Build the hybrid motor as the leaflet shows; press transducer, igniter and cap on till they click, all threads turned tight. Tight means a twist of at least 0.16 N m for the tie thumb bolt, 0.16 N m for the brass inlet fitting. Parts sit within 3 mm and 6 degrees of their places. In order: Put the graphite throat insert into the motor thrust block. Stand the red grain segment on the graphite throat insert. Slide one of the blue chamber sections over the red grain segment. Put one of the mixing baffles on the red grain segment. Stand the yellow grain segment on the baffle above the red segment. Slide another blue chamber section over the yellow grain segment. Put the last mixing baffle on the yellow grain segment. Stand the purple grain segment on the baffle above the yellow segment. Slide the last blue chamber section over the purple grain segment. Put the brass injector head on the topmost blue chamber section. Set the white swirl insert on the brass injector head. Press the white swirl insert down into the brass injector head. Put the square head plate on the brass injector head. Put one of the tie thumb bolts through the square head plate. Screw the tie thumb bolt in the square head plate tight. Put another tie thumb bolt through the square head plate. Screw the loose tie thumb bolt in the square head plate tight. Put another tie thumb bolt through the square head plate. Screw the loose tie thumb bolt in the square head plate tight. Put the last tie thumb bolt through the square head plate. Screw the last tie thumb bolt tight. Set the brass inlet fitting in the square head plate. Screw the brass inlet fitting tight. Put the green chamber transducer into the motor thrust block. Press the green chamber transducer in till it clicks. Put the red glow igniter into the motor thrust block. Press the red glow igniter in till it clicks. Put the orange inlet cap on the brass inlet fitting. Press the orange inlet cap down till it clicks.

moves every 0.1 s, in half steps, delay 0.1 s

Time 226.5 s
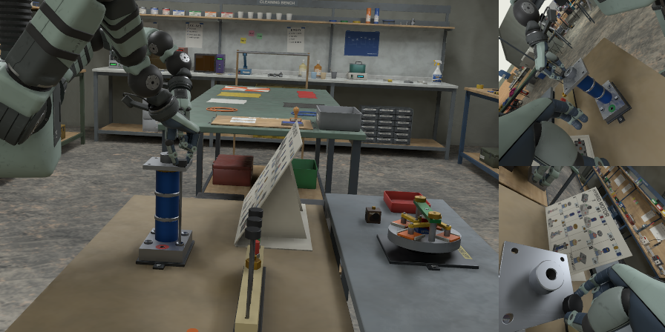C512 R463569570499600501579500562010t510524604i515555605m506537553r492536547e436478499 L452565634500600500480500598052t512493605i520429605m505429605r491466555e384504679

Rt500499500i499500500
Ri500500499
R500498497t501497499i500503499
Rt502493500i500505500m500499503r500499503
Rt503495500i500505500m500499506r500499504
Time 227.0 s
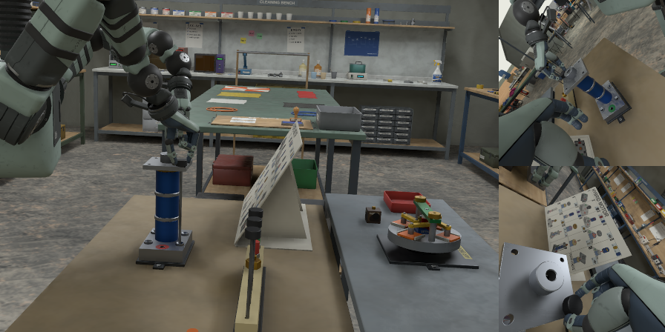C512 R463568570499600501579500561014t509522604i513558605m506537553r492536547e436478499 L451565634500600500480500598052t512493605i520429605m505429605r491466555e384504679

R497498498t503498501i500502501m500499507r500499504
R497486498500504500500i499499500r500499505
R497464498500514500500m500500504
R505440494501520498500r500499504
R515424484501522498500i500499500e461480479
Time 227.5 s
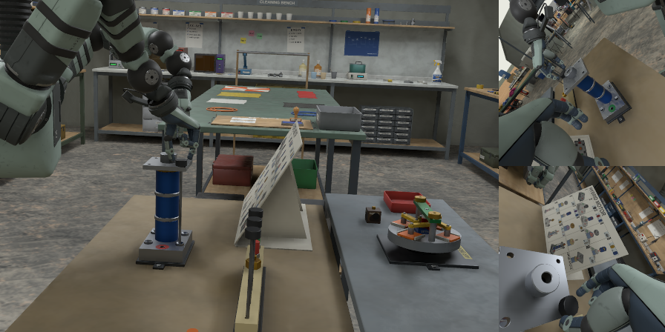C512 R463565570499600501582500558019t512518605i513561605m506536560r492535553e433476500 L452565634499600500480500598052t512493605i520429605m505429605r491466555e384504679

R533428468500524500500e487500462
R557450448499524502500e506514454
R575472434499522502500e511518457
R580482431500522500500e509516463
R577486431500522497500e510516472
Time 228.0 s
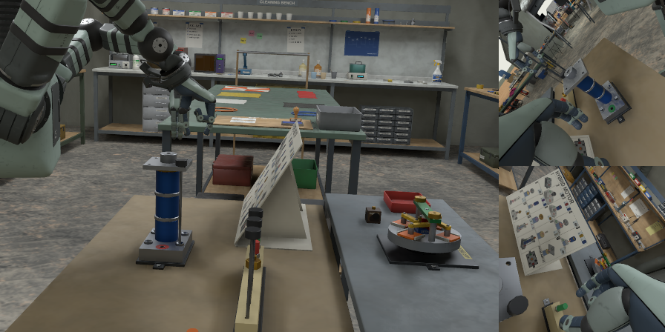C512 R474550560499600501592500539018t512518605i513561605m506536562r492534556e429476490 L451565634500600500480500598052t512493605i520429605m505429605r491466555e385504679

R576490433498522499500
R576494433500522500500
R577496431500522500500
R580498431498522499500
R580500431498524499500
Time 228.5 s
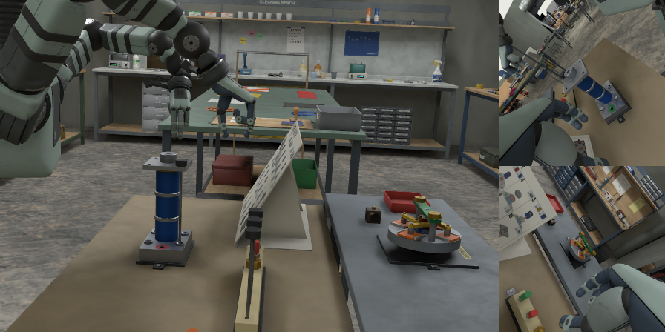C512 R495548542499600501598501520018t512518605i513561605m506536562r492534556e432480484 L451565634500600500480500598052t512493605i520429605m505429605r491466555e384504679

R577502431501524498500
R575502434501522498500
R576504433498522499500
R578508434498522499500
R578512434500522497500
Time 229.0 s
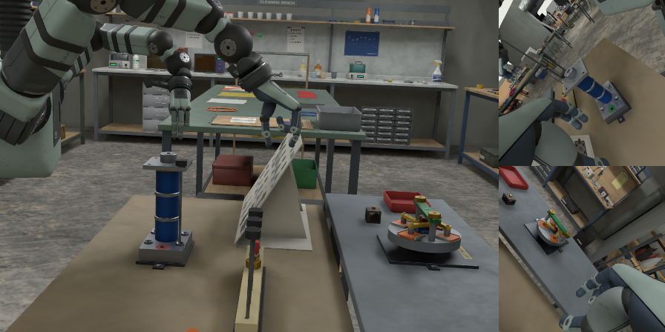C512 R516549524499600501600501499018t512518605i513561605m506536562r492534556e438484485 L451565634500600500480499598052t512493605i520429605m505429605r491466555e384504679

R578516434501522498500
R570518441500522500500
R559522448498522499500
R543524462498522499500
R526524477501520498500
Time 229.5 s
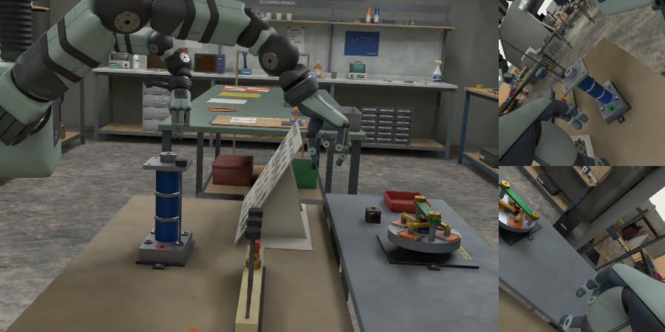C512 R536554507499600500598501479018t512518605i513561605m506536562r492534556e447492490 L452565634500600500480499598052t512493605i520429605m505429605r491466555e384504679

R510518490501514498500
hold
R497500498498502499500
hold
hold
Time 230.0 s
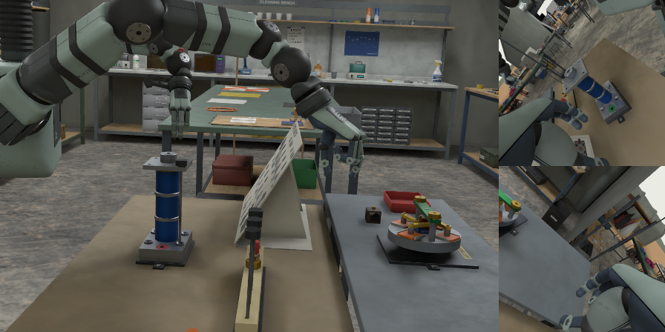C512 R540558504500600500595500469018t512518605i513561605m506536562r492534556e451495493 L451565634500600500480499598052t512493605i520429605m505429605r491466555e384504679

hold
B500501499
B497508493
B493521481
B488535467
B485547456
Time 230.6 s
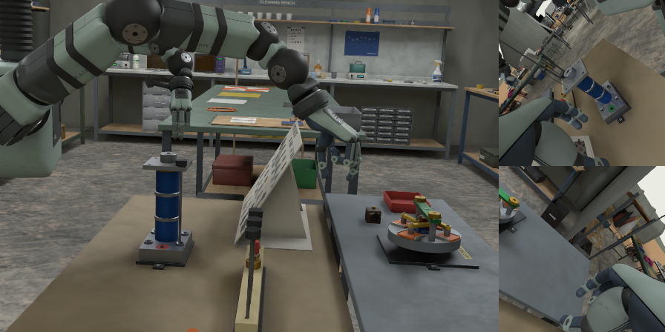C512 R537559502500600501594501466018t512518605i513561605m506536562r492534556e447495494 L452565634499600501482499598052t512493605i520429605m505429605r491466555e385504682

B482554450
B482556448
B483553451
B486545458
B490533468
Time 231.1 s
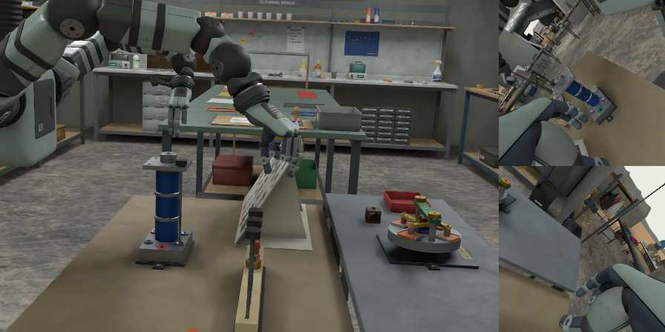C512 R510558500500600500587500450018t512518605i513561605m506536562r492534556e422495506 L450564645500600500500500600052t512493605i520429605m505429605r491466555e393504702

B494519481
hold
hold
hold
hold
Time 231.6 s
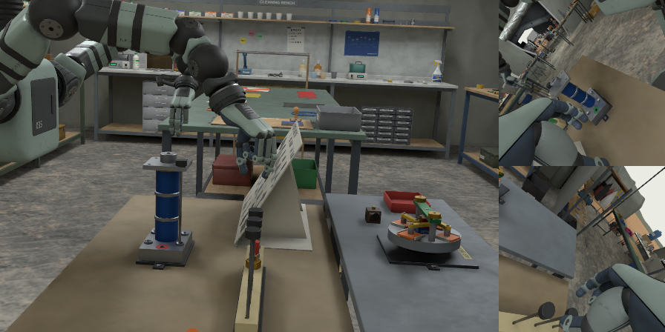C512 R502558499500600500583500445018t512518605i513561605m506536562r492534556e413495511 L451565648500600500506500600052t512493605i520429605m505429605r491466555e398504708

hold
hold
hold
hold
hold
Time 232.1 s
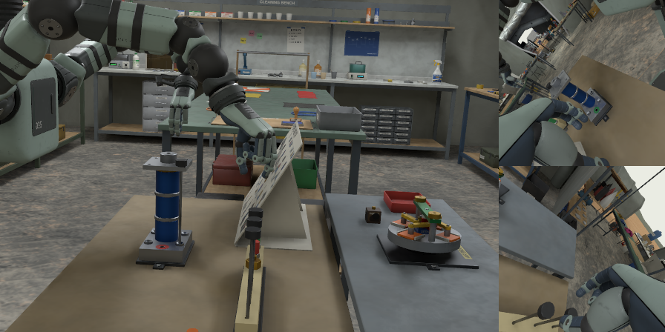C512 R502558499500600500583500445018t512518605i513561605m506536562r492534556e413495511 L450565647500600500506500600052t512493605i520429605m505429605r491466555e397504708

R497514500500494500500t500497500i500503500 L498496480500490500500
R498530503500490500500t500494500i500506500 L500494462500480500500
R499542502500488500500 L503494448500474500500
R500544500500486500500 L502496446500474500500
R500536500500488500500 L502500456500476500500
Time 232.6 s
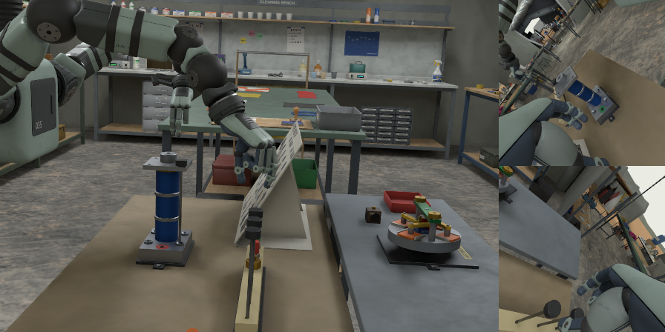C512 R502564499500600500586500450025t512513605i513565605m506536562r492534556e413497509 L451564641499600501494499600052t512493605i520429605m505429605r491466555e398504708

R497524500501490498500 L500504472500480500500
R498510503501494498500 L499502489
L497500498500496497500
hold
R497498500 L499498502500500500500
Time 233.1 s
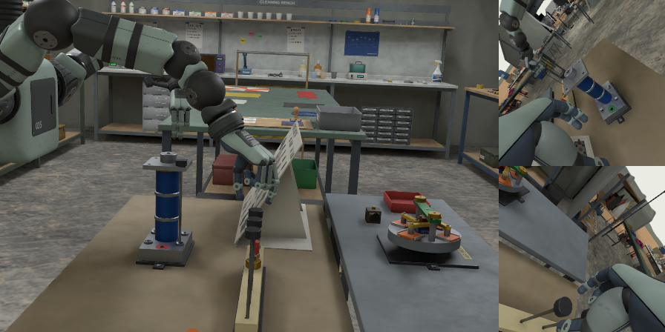C512 R502570499500600500590500456027t512512605i513567605m506536562r492534556e413499506 L451565634500600501480499598052t512493605i520429605m505429605r491466555e400503706

hold
hold
hold
L497500500
hold
R497496500 L497500500
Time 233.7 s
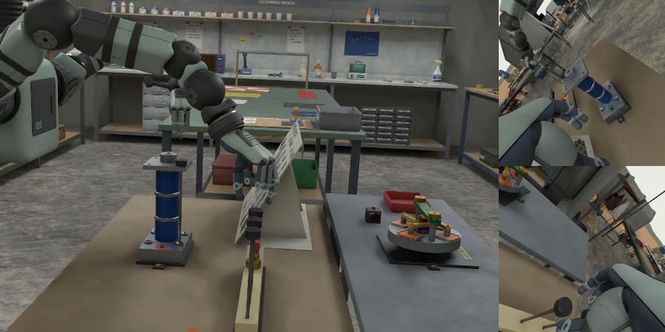C512 R502570499500600500590500456027t512512605i513567605m506536562r492534556e413499506 L451565634500600501480499598052t512493605i520429605m505429605r491466555e400503706

L497500500
R497498500
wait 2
R500508497t500505500i500497500
R502518497t500507500i500495500
R502526497i500495500
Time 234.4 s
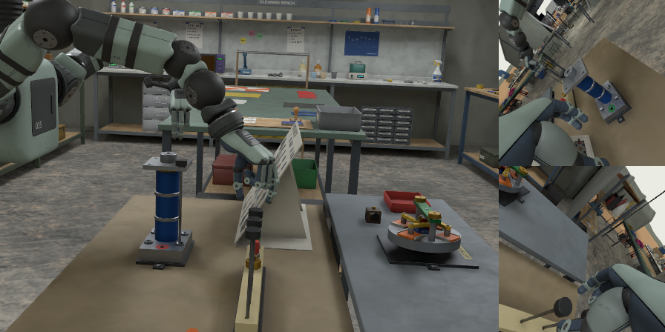C512 R502570499500600500590500456026t512513605i513566605m506536562r492534556e413499506 L451565634500600501480499598052t512493605i520429605m505429605r491466555e400504706

R501528498t500506500i500495500
R498522499t500505500i500495500
R496514499t500505500i500495500
Rt500505500i500495500
R497502500t500505500i500495500
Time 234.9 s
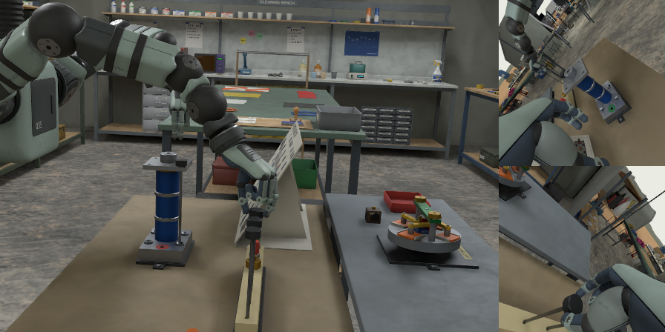C512 R503576499500600501590500456014t512521605i513559605m506536562r492534556e415502506 L451565634500600501480499598052t512493605i520429605m505429605r491466555e400504706

Rt501505499i501495499
R497500500500500503500t501511497i502489497m500500498r500500497
Rt502516495i503484495m500500497
R498500499500500500500i502485495
Rt502517495i502484495m500500497r500500498
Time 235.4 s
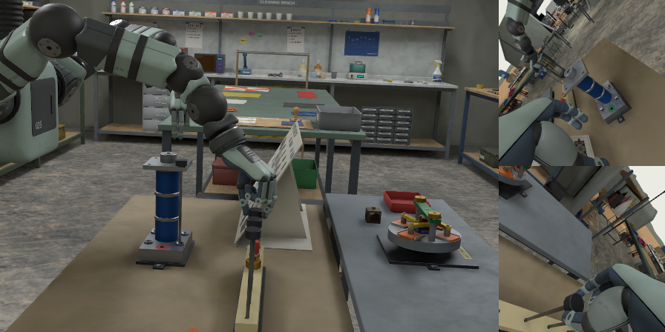C512 R503576499499600501590501456011t512523605i513557605m506536561r492534554e415502506 L451565634500600501480499598052t512493605i520429605m505429605r491466555e400504706

R497498500m500500497r500500498
Rr500500498
Rm500500497r500500498
hold
R497496500500498500500m500500497r500500498
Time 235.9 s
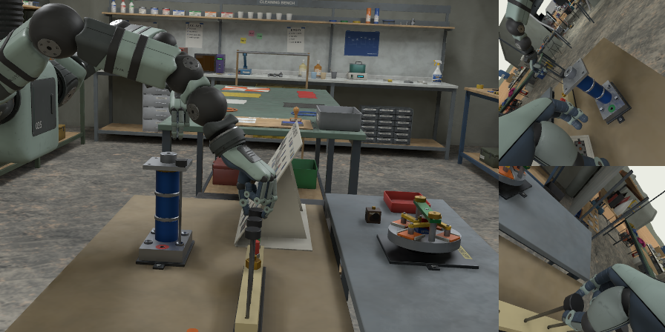C512 R503576499500600501590501456010t513524605i513556605m506536556r492534550e415502506 L451565634500600501480499598052t512493605i520429605m505429605r491466555e400504706

R497482500500484500500
R498464499500470500500
R497446498500462497500m500501499r500501498
R496430499500462497500
R492426504501462498500
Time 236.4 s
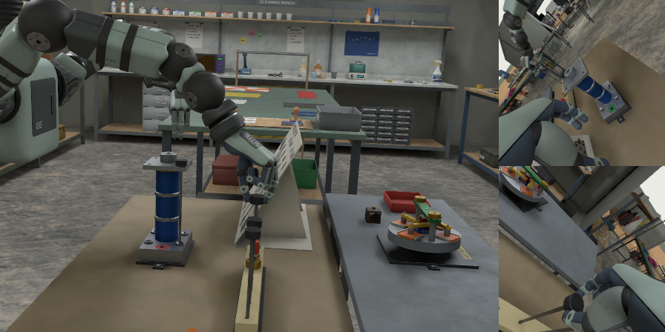C512 R503570499500600500596500473010t513524605i513556605m506537553r492534548e412500504 L451565634500600501480499598052t512493605i520429605m505429605r491466555e400504706

R490426510500462500500
R485430519500462500500m500501500r499501500
R480434528500462500500
R474440536500462500500
R471446540501462498500
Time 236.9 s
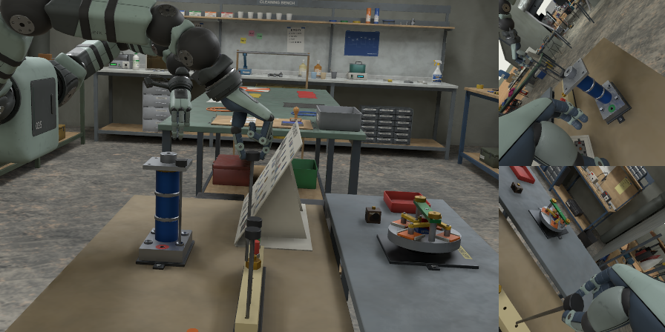C512 R500550503500600501599500512011t513524605i513556605m506538553r491536547e405493502 L451565634500600501480499598052t512493605i520429605m505429605r491466555e400504706

R468448544501462498500
R467452545500462500500
R466454550500460500500
R465458551500462500500
R465460551500462500500
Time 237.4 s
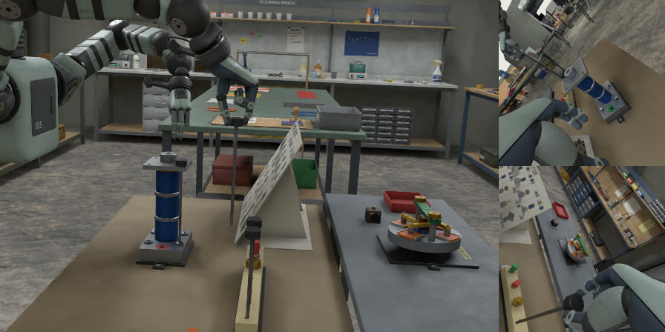C512 R493538514501600501590499543011t513524605i513556605m506538553r491536547e399488503 L451565634500600501480499598052t512493605i520429605m505429605r491466555e400503706

R463460553500462500500
R463462553501462498500
R461464553500462500500
R461466553500462500500
R462466554500462500500
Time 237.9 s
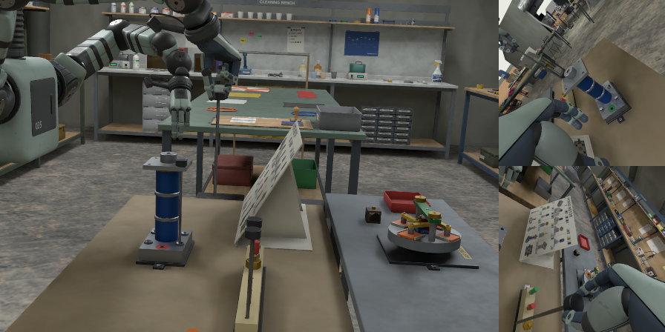C512 R483527530501600501567498574011t513524605i513556605m506538553r491536547e395483505 L451565634500600501480499598052t512493605i520429605m505429605r491466555e400503706

R462468554503462500500
R461470556502462501500
R461472556500462500500
R460472557500464500500
R460474557501478498500
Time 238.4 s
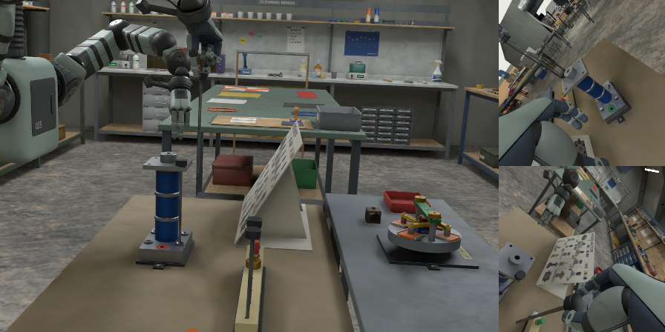C512 R474520545501600502538498593011t513524605i513556605m506538553r491536547e394481508 L451565634500600501480499598052t512493605i520429605m505429605r491466555e400503706

R460474557500492500500
R458476556e489492504
R460478557
R460482557
R460484557
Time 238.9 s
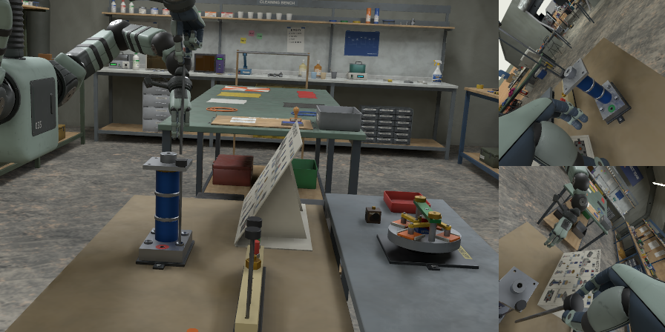C512 R465514559501600502531498595011t513524605i513556605m506538553r491536547e391478509 L451565634500600501480499598052t512493605i520429605m505429605r491466555e400503706

R460486557
R458488559
R457492560
R458498559
R458506559
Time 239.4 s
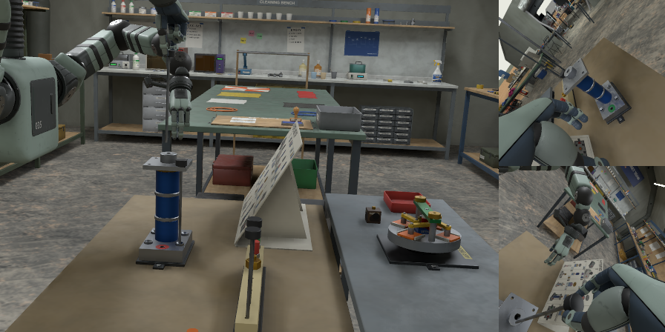C512 R453511577501600502531498595011t513524605i513556605m506538553r491536547e388475512 L451565634500600501480499598052t512493605i520429605m505429605r491466555e400503706

R461516553
R469528542
R478534528
R486530514
R492522504
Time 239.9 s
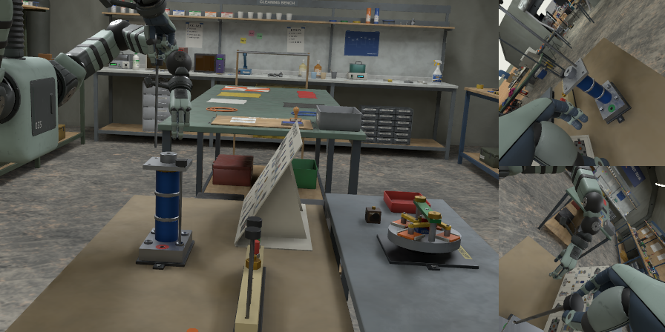C512 R446517588501600502531498595011t513524605i513556605m506538553r491536547e388475513 L451565634500600501480499598052t512493605i520429605m505429605r491466555e400503706

R496512499
hold
hold
R498498499
hold
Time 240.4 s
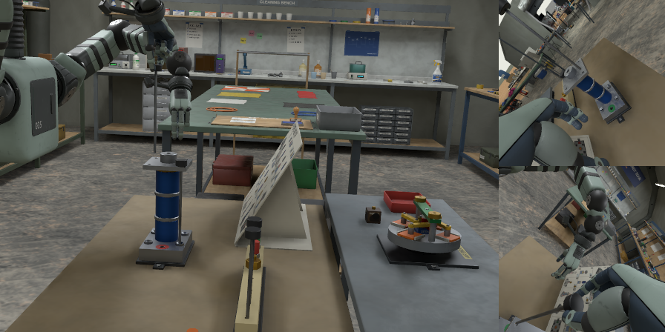C512 R446519589501600502531498595011t513524605i513556605m506538553r491536547e388475512 L451565634500600501480499598052t512493605i520429605m505429605r491466555e400503706

hold
hold
R498500496
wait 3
R500504500
R503510500
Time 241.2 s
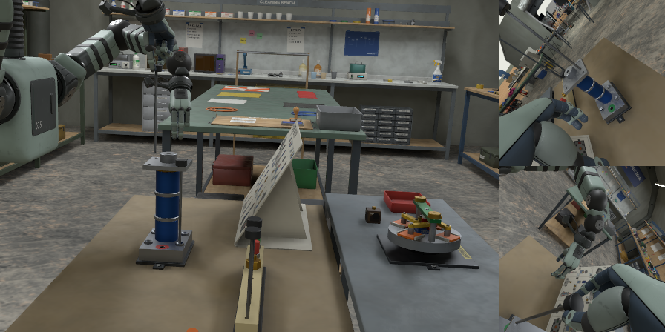C512 R446519588501600502531498595011t513524605i513556605m506538553r491536547e388475512 L451565634500600501480499598052t512493605i520429605m505429605r491466555e400503706

hold
R498502499
hold
hold
hold
hold
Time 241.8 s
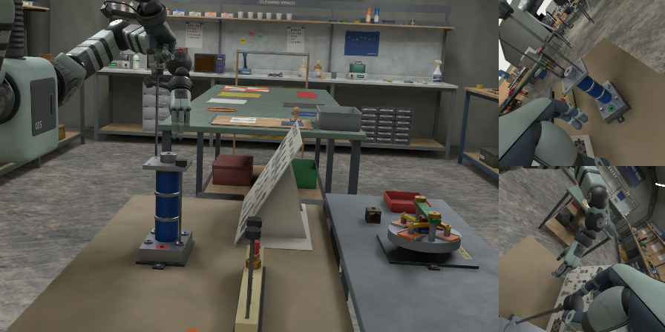C512 R447521589501600502531498595011t513524605i513556605m506538553r491536547e389476512 L451565634500600501480499598052t512493605i520429605m505429605r491466555e400503706

R498500499
R498502499
R498506499
R498508499
R497510498
R497510498
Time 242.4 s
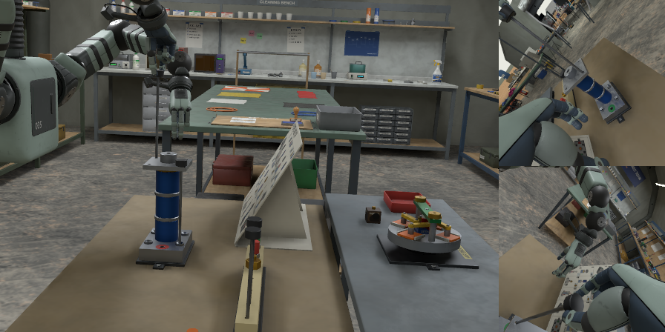C512 R447523589501600502532498595011t513524605i513556605m506538553r491536547e390476512 L451565634500600501480499598052t512493605i520429605m505429605r491466555e400503706

R497508498
hold
Rt503517494
hold
hold
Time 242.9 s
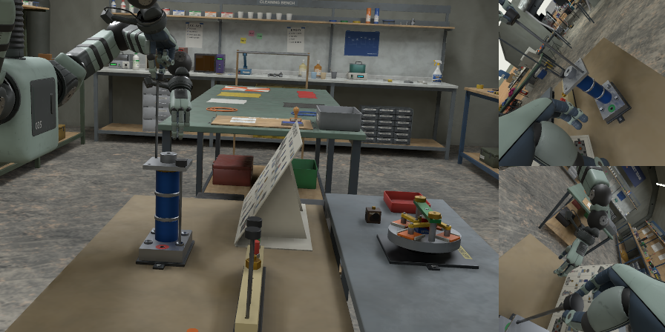C512 R447524589501600502531498595011t513524605i513556605m506538553r491536547e390476512 L451565634500600501480499598052t512493605i520429605m505429605r491466555e400503706

R498508499500486500500
R498518499500470500500
R498532499500464500500
R497542500501464498500
R496548499501464498500
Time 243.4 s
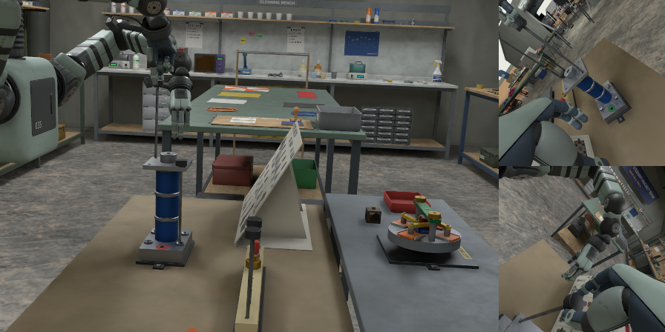C512 R447529589501600502512498599011t514524604i513556605m506538553r491536547e394478512 L451565634500600501480499598052t512493605i520429605m505429605r491466555e400503706

R494550498500464500500
R496550499500464500500t501516495
R497550500500464500500
R498552499500464500500
R498550499500464500500
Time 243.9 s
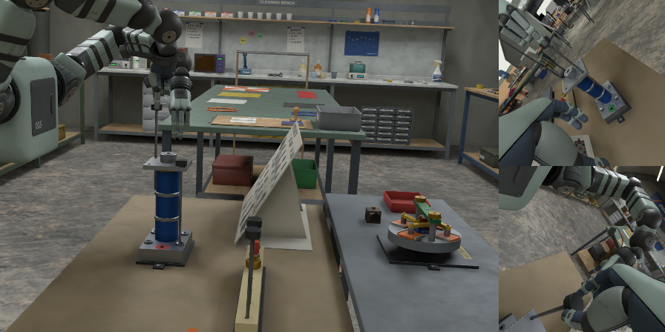C512 R446543589500600503479497598011t514524604i513556605m506538553r491536547e402482514 L451565634500600501480499598052t512493605i520429605m505429605r491466555e400503706

R497550498500464500500
R497550498500464500500
R497546498500464500500
R498542499500464500500t500516495
R498532499500466500500
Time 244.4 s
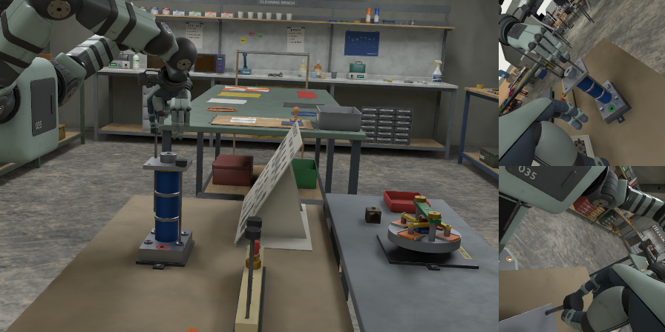C512 R446556589499600503448497585011t514524604i513556605m506538553r491536547e410486520 L451565634500600501480499598052t512493605i520429605m505429605r491466555e400503706

R497522500500470500500
R496508499501482498500
R497502498
hold
R498498496500500500500
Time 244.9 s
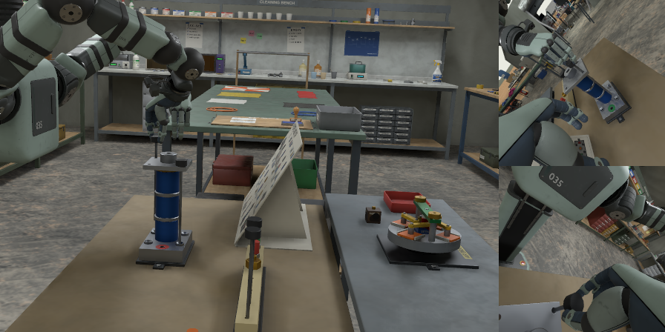C512 R446560589499600503433497575011t514524604i513556605m506538553r491536547e414488526 L451565634500600501480499598052t512493605i520429605m505429605r491466555e400504706

hold
R498500499
R498506499
R497514498502500501500
R497526498
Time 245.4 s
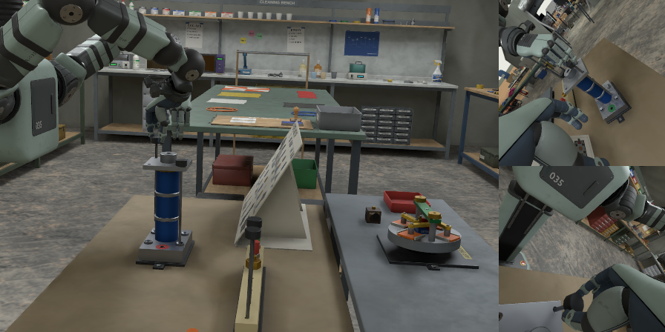C512 R447561589499600503433497575011t514524604i513556605m506538553r491536547e414488526 L451565634500600501480499598052t512493605i520429605m505429605r491466555e400503706

R497534498e514518498
R497528498501500498500
R497518498
R497508498
R496504499
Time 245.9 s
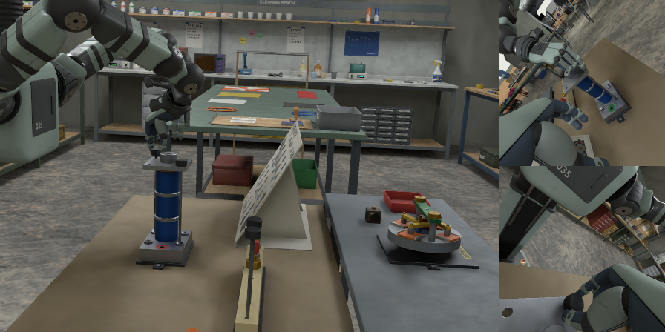C512 R446568589499600504433496574011t514524604i513557605m506538553r491536547e417491526 L451565634500600501480499598052t512493605i520429605m505429605r491466555e400504706

R497502498
R497502498501500498500
R497502498
hold
hold
R497502498500542500500
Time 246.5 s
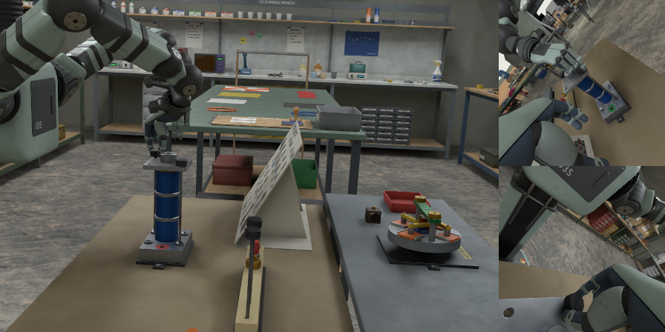C512 R446569589500600505433496574011t513524604i513556605m506538553r491536547e417491526 L451565634500600501480499598052t512493605i520429605m505429605r491466555e400504706

R498502499500584500500
R498500496500602500500
R498502496500604500500
R498502499500604500500
R498502499500604500500e470480484
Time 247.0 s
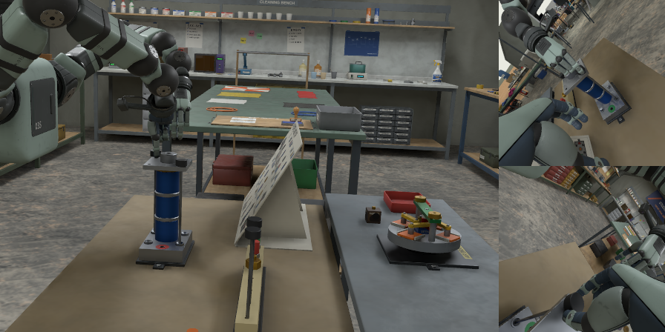C512 R446569588502600504493497600011t513524604i513557605m506538553r491536547e409489513 L451565634500600501480499598052t512493605i520429605m505429605r491466555e400504706

R497502498500604500500
R497502498500602500500
R497502498498602499500
R497502498498600499500e486454604
R497502498498600499500
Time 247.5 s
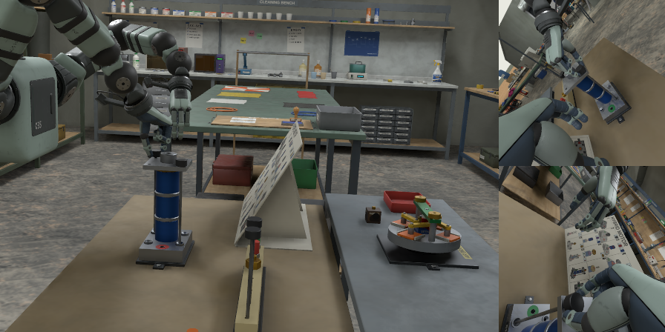C512 R446569588503600501576497565011t513524604i513556605m506538553r491536547e401479521 L451565634500600501480499598052t512493605i520429605m505429605r491466555e400503706

R497502498501604498500e482472642
R497502498501606498500
R498502499498604499500
R498502499498604499500e511526606
R497502498500600500500
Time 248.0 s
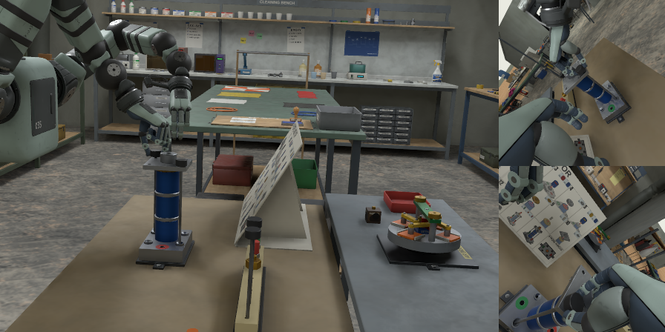C512 R445569588502600498598498479011t512524604i513556605m506538553r491536547e397473554 L451565635500600501480499598052t512493605i520429605m505429605r491466555e400503706

R497502498500568500500
R497502498500528500500
hold
hold
R498498496503498502500t502513496i501487496
